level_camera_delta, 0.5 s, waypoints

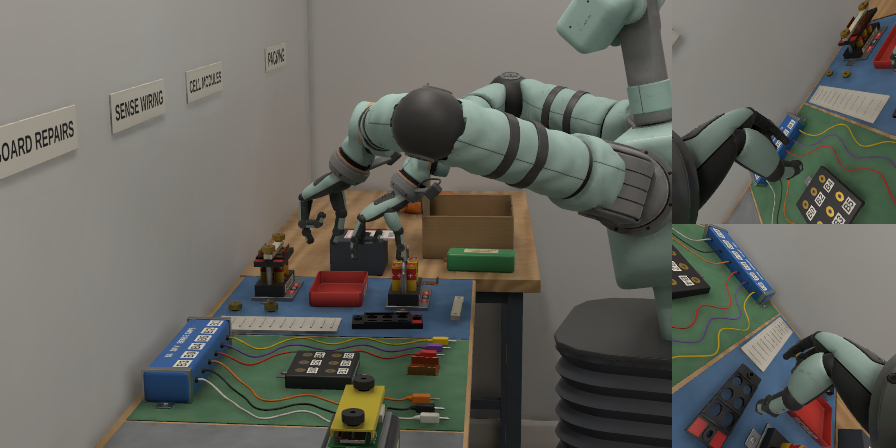R 62 461 1903, 0 100 0, -100 -1 6, 45, tips 13 0 104, 13 78 105, 5 36 62. L -30 387 1713, 0 100 0, 92 0 -39, 16, tips 12 -19 104, 13 -59 105, 5 -36 62. Base. Camera 588, 0 21 98, 100 2 0

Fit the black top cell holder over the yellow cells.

R498529505500427499501t500499500i500501500m500500500 L500500500500500500501t500499500i500501500m500500500 B500500500
